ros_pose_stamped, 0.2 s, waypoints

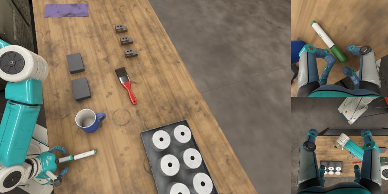R 418 2 1296, 0 0 -100, 0 100 0, 126, tips 0 -73 123, 72 0 123, 0 72 123, -72 0 123. L 483 130 897, 24 37 -90, 66 -74 -13, 50, tips 0 32 123, 19 0 91, 0 -31 123, -20 0 91. Camera 727 179 1591, -10 44 -89, 90 41 10
right_pose: {position: {x: 0.4184, y: 0.0024, z: 1.2963}, orientation: {x: 0.000, y: -1.000, z: 0.000, w: 0.002}}
right_gripper: {position: 0.1261}
right_thumb: {thumb_x: 0.0000, thumb_y: -0.0725, thumb_z: 0.1232}
right_index: {index_x: 0.0724, index_y: 0.0000, index_z: 0.1233}
right_middle: {middle_x: 0.0000, middle_y: 0.0724, middle_z: 0.1233}
right_ring: {ring_x: -0.0724, ring_y: 0.0000, ring_z: 0.1233}
left_pose: {position: {x: 0.4833, y: 0.1296, z: 0.8966}, orientation: {x: -0.914, y: -0.336, z: -0.183, w: 0.138}}
left_gripper: {position: 0.0501}
left_thumb: {thumb_x: 0.0000, thumb_y: 0.0324, thumb_z: 0.1227}
left_index: {index_x: 0.0192, index_y: 0.0000, index_z: 0.0909}
left_middle: {middle_x: 0.0000, middle_y: -0.0312, middle_z: 0.1230}
left_ring: {ring_x: -0.0197, ring_y: 0.0000, ring_z: 0.0911}

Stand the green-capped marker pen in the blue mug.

right_pose: {position: {x: 0.4188, y: 0.0025, z: 1.2961}, orientation: {x: 0.000, y: -1.000, z: 0.000, w: 0.002}}
left_pose: {position: {x: 0.4832, y: 0.1300, z: 0.8969}, orientation: {x: -0.914, y: -0.335, z: -0.181, w: 0.139}}
left_gripper: {position: 0.0495}
left_thumb: {thumb_x: 0.0000, thumb_y: 0.0326, thumb_z: 0.1230}
left_index: {index_x: 0.0193, index_y: 0.0000, index_z: 0.0909}
left_middle: {middle_x: 0.0000, middle_y: -0.0308, middle_z: 0.1230}
left_ring: {ring_x: -0.0199, ring_y: 0.0000, ring_z: 0.0910}
